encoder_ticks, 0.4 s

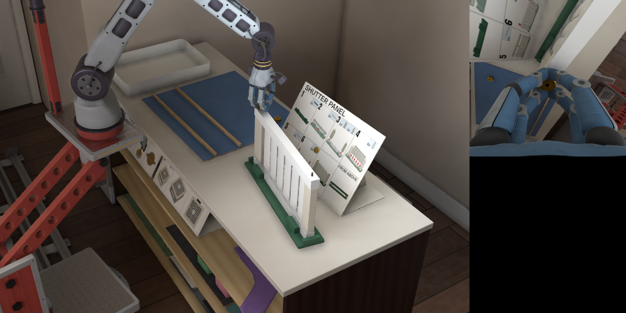R joints 41 29 100 0 51 123, 661 -363 268, 0 0 -100, -96 -28 0, 0, tips 19 -4 146, 18 4 147, -18 3 145, -18 -3 146. Torso joints 494. Base. Camera -586 -1760 1404, 51 63 -58, 78 -63 0
2509,2380,3184,2047,2630,3449,0,19,-4,146,18,4,147,-18,3,145,-18,-3,146,494,0,0,2048

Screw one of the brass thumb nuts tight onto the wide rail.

2508,2379,3184,2046,2631,3954,0,18,3,143,18,-6,142,-18,-4,142,-18,4,142,494,0,0,2048
